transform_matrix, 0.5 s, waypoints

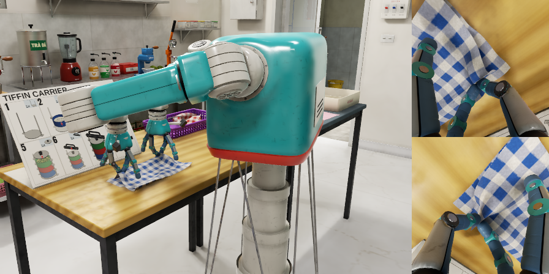R 408 -72 33, 0 -1 -100, 20 98 -1, 0, tips 0 -9 121, 75 0 122, 0 4 119, -75 0 122. L 443 108 30, -1 -1 -100, 22 98 -1, 0, tips 0 3 124, 75 0 122, 0 -9 124, -85 0 118. Base. Camera -223 1017 469, 37 -88 -29, -92 -39 0
right matrix: -0.979 0.204 0.001 0.408 0.204 0.979 -0.008 -0.072 -0.002 -0.008 -1.000 0.033; gripper: 0.000; thumb: 0.000 -0.009 0.121; index: 0.075 0.000 0.122; middle: 0.000 0.004 0.119; ring: -0.075 0.000 0.122
left matrix: -0.976 0.216 -0.005 0.443 0.216 0.976 -0.012 0.108 0.002 -0.013 -1.000 0.030; gripper: 0.000; thumb: 0.000 0.003 0.124; index: 0.075 0.000 0.122; middle: 0.000 -0.009 0.124; ring: -0.085 0.000 0.118
base: 0.000 0.000 0.000

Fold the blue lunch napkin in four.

right matrix: -0.979 0.204 0.005 0.418 0.204 0.979 -0.008 -0.074 -0.006 -0.007 -1.000 0.021; thumb: 0.000 0.000 0.116; middle: 0.000 -0.007 0.112
left matrix: -0.977 0.215 0.000 0.453 0.215 0.977 -0.013 0.106 -0.002 -0.013 -1.000 0.017; thumb: 0.000 -0.012 0.114; middle: 0.000 0.013 0.110
